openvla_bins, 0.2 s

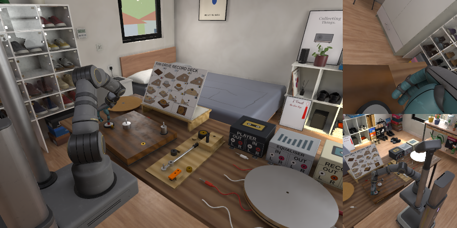R -383 35 1179, 3 90 44, -98 -6 18, 28, tips 12 16 106, 18 56 105, 3 57 105. Base. Camera 1417, -2 -90 -44

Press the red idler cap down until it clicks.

128 124 127 128 128 128 140 128 128 128 128 128 128 128 128 128 128 128 128
